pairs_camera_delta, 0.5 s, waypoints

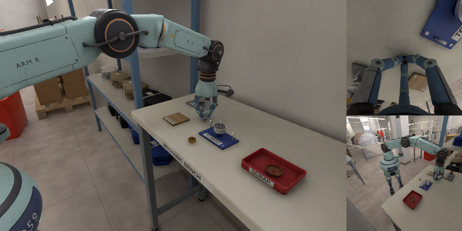R 130 -1 791, 2 89 46, -90 22 -39, 9, tips 0 -12 146, 11 7 146, -11 6 146. Base. Camera 390, -3 -89 -46

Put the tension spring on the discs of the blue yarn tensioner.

position x=+8 y=-55 z=-72 rotation rx=+0.0 ry=+0.0 rz=-0.1 grip=-9 thumb thumb_x=+0 thumb_y=+5 thumb_z=-3 index index_x=-6 index_y=-4 index_z=-4 middle middle_x=+6 middle_y=-4 middle_z=-3 | base forward=-1 left=+0 turn_left=+0.0
